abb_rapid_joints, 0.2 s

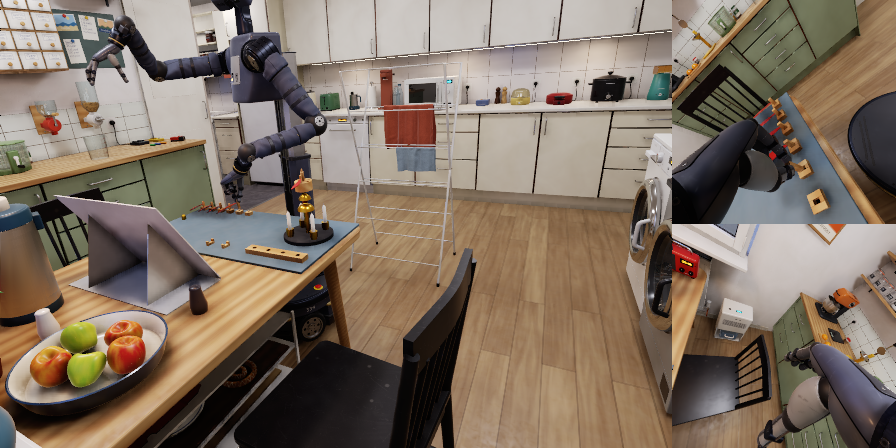R joints 85 19 -57 90 50 -103 54, 608 -59 1313, 0 0 -100, 100 1 0, 96, tips 15 -12 123, 21 106 124, 4 106 125, -13 107 122, -28 104 102. L joints -32 19 6 111 54 -63 -69, 269 240 825, 0 1 -100, -52 85 0, 0, tips 15 -40 124, 17 -56 126, 6 -44 66, -10 -41 58, -21 -40 53. Torso joints 866. Base. Camera 681 1790 1270, -46 -82 -35, -86 51 -7
T_ROB_R: MoveAbsJ [84.8,18.6,-56.7,90.1,49.5,-103.1,54.3], vmax, fine, tool0;
T_ROB_R: g_MoveTo 96.0;
T_ROB_R: Set_thumb [14.9,-12.1,123.1];
T_ROB_R: Set_index [21.1,105.6,124.2];
T_ROB_R: Set_middle [4.0,106.3,125.3];
T_ROB_R: Set_ring [-12.5,106.7,121.6];
T_ROB_R: Set_little [-28.2,104.4,102.2];
T_ROB_L: MoveAbsJ [-31.6,19.0,6.4,111.1,54.2,-63.0,-68.7], vmax, fine, tool0;
T_ROB_L: g_MoveTo 0.0;
T_ROB_L: Set_thumb [15.0,-39.7,124.5];
T_ROB_L: Set_index [16.9,-56.0,125.6];
T_ROB_L: Set_middle [6.4,-44.3,65.7];
T_ROB_L: Set_ring [-9.6,-41.2,58.0];
T_ROB_L: Set_little [-21.1,-39.7,52.6];
Set_torso [865.9];
Set_base [0.0,0.0,0.0];

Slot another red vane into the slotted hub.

T_ROB_R: MoveAbsJ [84.9,18.5,-56.7,90.1,49.5,-103.2,54.3], vmax, fine, tool0;
T_ROB_L: MoveAbsJ [-36.1,19.9,13.8,118.4,56.9,-66.2,-64.4], vmax, fine, tool0;
T_ROB_L: Set_thumb [15.9,-49.0,121.6];
T_ROB_L: Set_index [18.1,-46.8,122.4];
T_ROB_L: Set_middle [6.4,-44.3,63.8];
T_ROB_L: Set_ring [-9.7,-41.4,57.4];
T_ROB_L: Set_little [-21.2,-40.7,51.3];
